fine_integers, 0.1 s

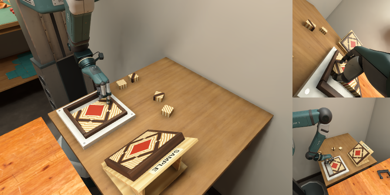R 391 -67 43, 26 -15 -95, 96 -10 27, 26, tips 15 18 124, 15 75 125, 6 43 72. Base. Camera 913 -381 575, -51 54 -67, 73 68 0
39066,-6701,4326,21352,18889,1318,2592,1462,1804,12439,1515,7482,12537,650,4311,7244,0,0,0

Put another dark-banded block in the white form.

39525,-6736,4316,21369,18871,1399,2627,1474,1784,12439,1515,7579,12537,651,4314,7325,3,0,-2
